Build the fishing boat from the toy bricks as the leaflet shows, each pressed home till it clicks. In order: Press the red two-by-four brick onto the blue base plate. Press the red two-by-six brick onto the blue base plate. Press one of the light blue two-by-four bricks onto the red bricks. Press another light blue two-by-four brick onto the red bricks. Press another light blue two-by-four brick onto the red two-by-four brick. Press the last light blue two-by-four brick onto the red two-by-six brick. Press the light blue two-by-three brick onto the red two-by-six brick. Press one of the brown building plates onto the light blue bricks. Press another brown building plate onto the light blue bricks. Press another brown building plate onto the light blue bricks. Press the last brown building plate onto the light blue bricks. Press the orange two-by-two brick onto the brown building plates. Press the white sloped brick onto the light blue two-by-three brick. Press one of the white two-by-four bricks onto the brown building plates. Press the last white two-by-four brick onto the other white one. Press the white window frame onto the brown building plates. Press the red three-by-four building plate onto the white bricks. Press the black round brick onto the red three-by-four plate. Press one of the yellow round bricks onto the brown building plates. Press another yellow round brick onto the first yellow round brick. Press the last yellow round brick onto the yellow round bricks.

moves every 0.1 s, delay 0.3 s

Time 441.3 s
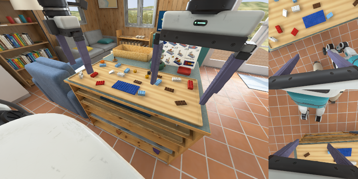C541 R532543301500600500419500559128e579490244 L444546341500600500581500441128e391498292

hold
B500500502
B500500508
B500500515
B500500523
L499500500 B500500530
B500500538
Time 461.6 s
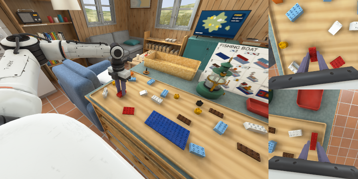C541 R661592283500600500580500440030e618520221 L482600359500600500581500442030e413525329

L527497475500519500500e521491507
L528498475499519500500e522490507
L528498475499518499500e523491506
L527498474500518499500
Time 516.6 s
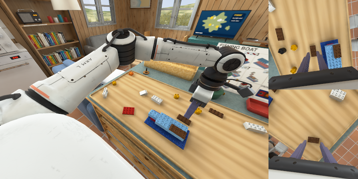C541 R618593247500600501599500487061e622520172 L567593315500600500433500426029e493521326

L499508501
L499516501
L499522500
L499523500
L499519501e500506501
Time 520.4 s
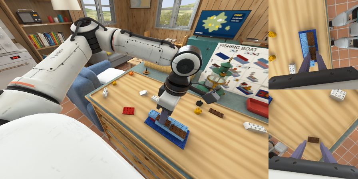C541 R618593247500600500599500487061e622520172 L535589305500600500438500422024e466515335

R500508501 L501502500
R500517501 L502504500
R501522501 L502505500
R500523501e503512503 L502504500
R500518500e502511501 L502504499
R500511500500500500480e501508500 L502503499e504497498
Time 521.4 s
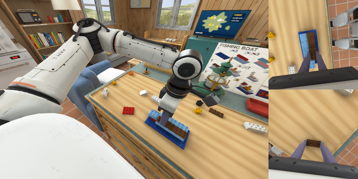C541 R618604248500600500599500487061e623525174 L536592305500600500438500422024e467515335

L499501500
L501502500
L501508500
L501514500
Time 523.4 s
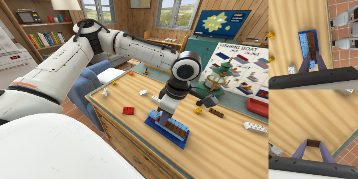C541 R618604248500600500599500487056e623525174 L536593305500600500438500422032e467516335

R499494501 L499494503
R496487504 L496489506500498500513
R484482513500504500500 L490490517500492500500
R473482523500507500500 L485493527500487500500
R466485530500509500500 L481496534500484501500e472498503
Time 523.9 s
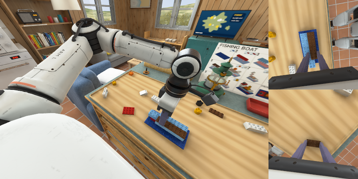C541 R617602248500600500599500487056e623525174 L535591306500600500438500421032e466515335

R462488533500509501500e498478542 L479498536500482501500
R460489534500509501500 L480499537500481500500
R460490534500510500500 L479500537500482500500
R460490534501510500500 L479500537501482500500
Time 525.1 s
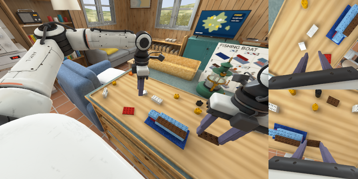C541 R569586289501600499586499448056e611505225 L510588351500600500511500401045e437518336

R482508516501504500500 L479500537501482500500
R491510508 L480500537501482500500e497499499
R498510502 L480500537501482500500
R501506500 L480500537501482500500
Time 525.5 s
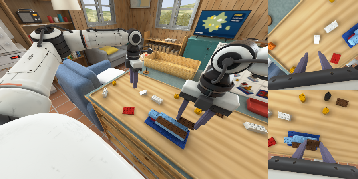C541 R555586301500600499579499439056e599504240 L500588367500600500538500407045e433520336

L479501536500482501500
L480500537500482501500
L481500537501483500500
L482500533501484500500
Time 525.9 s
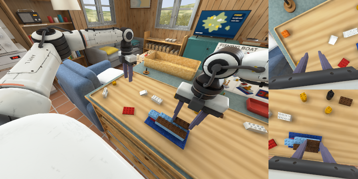C541 R554589302500600500578500438056e597505243 L491588384500600499562499422045e432521336

L483500529501486500500
L488500521501490501500
L493500513501494501500
L498500506
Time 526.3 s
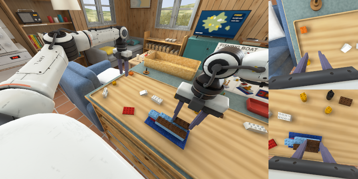C541 R554589302500600500578500438056e597505243 L482588399500600499580499440045e438523338

L500500502501499500500
hold
L500500500
hold
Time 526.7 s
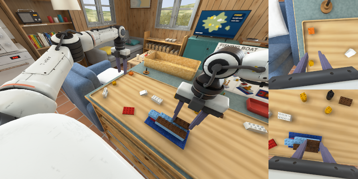C541 R554589302500600500578500438056e597505243 L479588404500600499585500447045e443524339

R499502499
R499504498
R499505498
R499505499
R499504499
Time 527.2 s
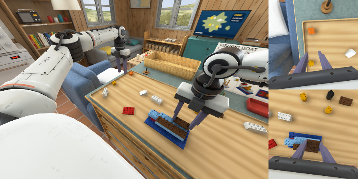C541 R554589302500600500578500438056e597505243 L479588404500600500585500447045e443524339

R498503498
R500502499
hold
R501500502
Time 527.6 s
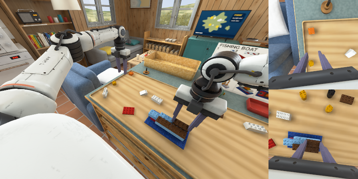C541 R553592301500600500578500438056e597506243 L479588404500600500585500447045e442524338

R500500502
hold
R499502499
R500508499
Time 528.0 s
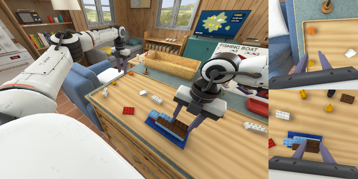C541 R553592301500600500578500438056e597506243 L479588404500600500585500447045e442524339

R500514499
R500515499
R500512499
R500507499
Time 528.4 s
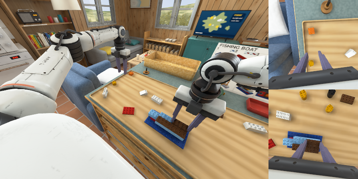C541 R553592301501600501578500438056e597506243 L479588404500600500585500447045e443524339

R500502499
R500501499
R500500499
hold
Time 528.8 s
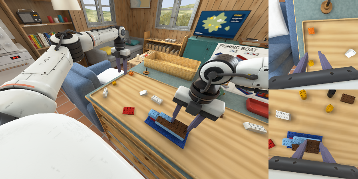C541 R553593302501600501578500438056e597507244 L479588404500600500585500447045e443524339

hold
hold
R500500500500500501510
R500499500500500501508
L500500500
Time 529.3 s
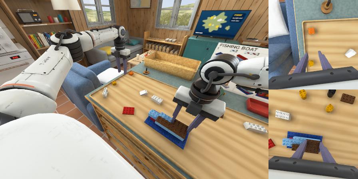C541 R553593301500600500578500438056e597507243 L479588404500600500585500447045e442524338

hold
R500499500
R502494501
R506489502500500499497
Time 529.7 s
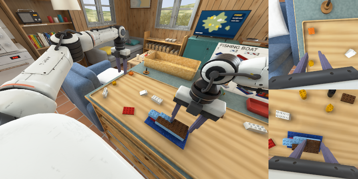C541 R553593301500600500578500438066e598507243 L479588404500600500585500447045e442524338

R518489507
R532493512500501500500
R542498516500502500500
R546501517501502499500
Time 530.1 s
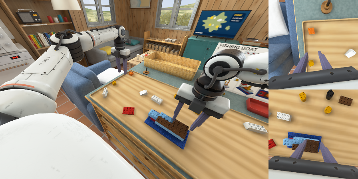C541 R555589302500600500578500438061e598506242 L479588404500600500585500447045e443524339

R547503518501502499500
R548504518501503499500
R548505518501503498500
R547505518502502498500
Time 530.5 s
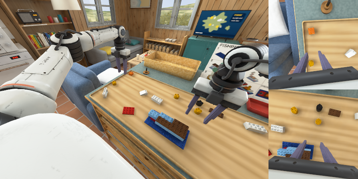C541 R574588309501600501577500436061e602509240 L479588404500600500585500447045e442524338

R547504519502502498500
R547504518
R542504516501502499500
R536503514
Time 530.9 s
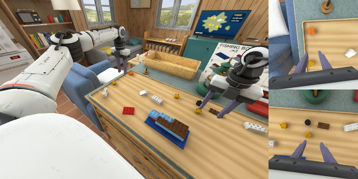C541 R595591317502600502574500433061e604514241 L479588404500600500585500447045e442524338

R525502511501501499500
R515501507501501498500
R507500504
R502500502
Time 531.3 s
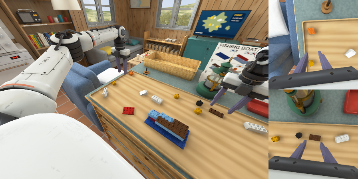C541 R613592324502600503573500431061e601521247 L479588404500600500585500447045e442524338

hold
hold
hold
hold
hold
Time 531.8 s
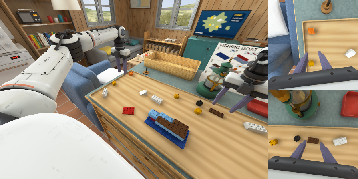C541 R615592325504600504572500431061e599523249 L479588404500600500585500447045e442524338

R500508500
R501517500
R501522500
R500523501
R500518500
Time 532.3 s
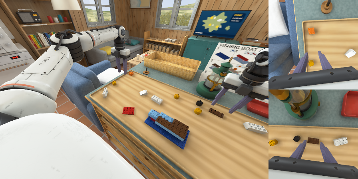C541 R615595325504600504572500431061e599523249 L479588404500600500585500447045e443524339

R500511500
R500505500
hold
R500501500500500500480
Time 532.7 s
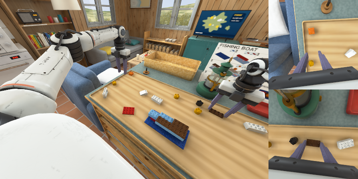C541 R616603325504600503572500431061e600528249 L479588404500600500585500447045e442524338

hold
hold
hold
hold
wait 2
